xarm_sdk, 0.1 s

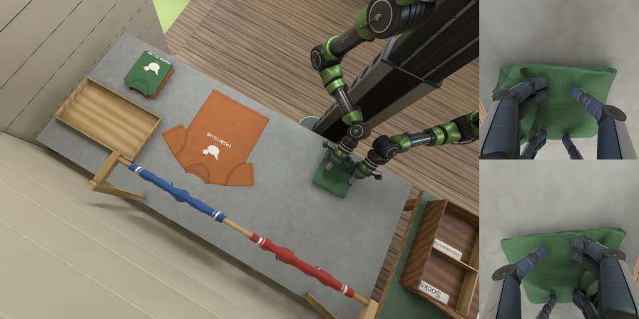R 319 -66 41, 14 -1 -99, -99 7 -14, 32, tips 0 -25 145, 12 24 146, -12 24 147. L 327 52 41, 14 -1 -99, 99 -7 14, 33, tips 0 25 145, 12 -25 147, -12 -24 147. Base. Camera 778 -353 1157, -23 -7 -97, -48 87 5
right.set_servo_cartesian([318.7, -66.0, 40.7, -171.8, 0.1, -94.2])
right.set_gripper_position(217)
right.move_thumb(0.0, -25.2, 145.2)
right.move_index(11.5, 24.3, 146.5)
right.move_middle(-11.5, 24.1, 146.6)
left.set_servo_cartesian([326.5, 52.5, 41.1, 171.8, -0.2, 85.8])
left.set_gripper_position(220)
left.move_thumb(0.0, 25.4, 145.3)
left.move_index(11.5, -24.5, 146.6)
left.move_middle(-11.5, -24.1, 146.5)
base.move(0.0, 0.0, 0.0)

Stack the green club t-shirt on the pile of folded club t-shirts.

right.set_servo_cartesian([318.9, -66.0, 54.4, -172.9, 0.2, -94.2])
right.set_gripper_position(219)
right.move_index(11.5, 25.2, 146.8)
right.move_middle(-11.5, 25.1, 147.0)
left.set_servo_cartesian([326.9, 52.4, 53.7, 172.3, 0.0, 85.8])
left.set_gripper_position(219)
left.move_thumb(0.0, 25.3, 145.3)
left.move_index(11.5, -24.9, 146.5)
left.move_middle(-11.5, -24.6, 146.9)
